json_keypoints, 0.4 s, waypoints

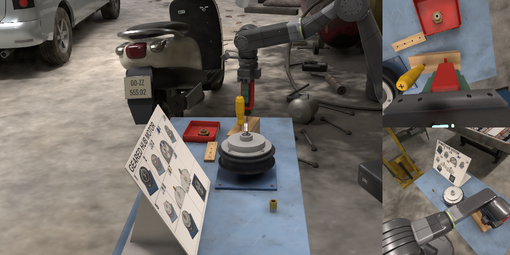R 485 -370 165, 1 -1 -100, -60 -80 0, 42. Base. Camera 1152 1338 806, -24 -89 -38, -96 27 -4
{"arm": {"points": [483.4, -368.6, 284.8, 503.4, -345.3, 164.7, 466.0, -394.5, 164.8]}, "base": [0.0, 0.0, 0.000]}

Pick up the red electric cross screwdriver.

{"arm": {"points": [482.3, -367.2, 342.9, 499.1, -347.3, 222.9, 467.9, -388.3, 222.8]}, "base": [-0.2, 0.1, 0.000]}
